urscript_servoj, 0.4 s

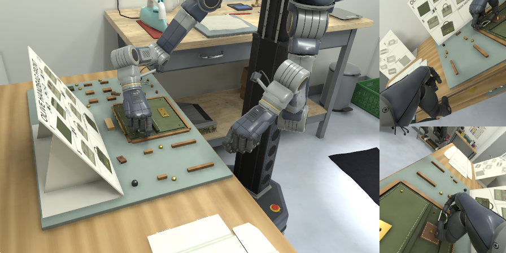R joints 22 43 -50 80 57 -78 -38, 521 -34 25, 0 0 -100, 34 94 0, 17, tips 17 24 107, 18 67 108, 7 45 62, -11 42 56, -22 42 51. L joints 42 16 -19 120 27 -102 -24, 420 275 77, 0 0 -100, -97 26 0, 23, tips 17 -21 106, 17 -73 108, 6 -44 74, -10 -40 66, -21 -39 60. Torso joints 553. Base. Camera 1055 698 640, -60 -59 -55, -72 69 4
servoj([0.3817, 0.7555, -0.8710, 1.3880, 0.9889, -1.3669, -0.6715]) # right
rq_move(211) # right
set_thumb([0.017, 0.024, 0.107]) # right
set_index([0.018, 0.067, 0.108]) # right
set_middle([0.007, 0.045, 0.062]) # right
set_ring([-0.011, 0.042, 0.056]) # right
set_little([-0.022, 0.042, 0.051]) # right
servoj([0.7270, 0.2734, -0.3268, 2.0969, 0.4695, -1.7760, -0.4179]) # left
rq_move(195) # left
set_thumb([0.017, -0.021, 0.106]) # left
set_index([0.017, -0.073, 0.108]) # left
set_middle([0.006, -0.044, 0.074]) # left
set_ring([-0.010, -0.040, 0.066]) # left
set_little([-0.021, -0.039, 0.060]) # left
set_torso([0.553])
set_base([0.000, 0.000, 0.0000])

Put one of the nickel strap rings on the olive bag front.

servoj([0.3782, 0.7451, -0.8728, 1.3796, 0.9734, -1.3492, -0.6626]) # right
rq_move(252) # right
set_thumb([0.017, 0.030, 0.105]) # right
set_index([0.019, 0.057, 0.104]) # right
set_middle([0.007, 0.045, 0.063]) # right
set_ring([-0.011, 0.043, 0.056]) # right
set_little([-0.021, 0.041, 0.051]) # right
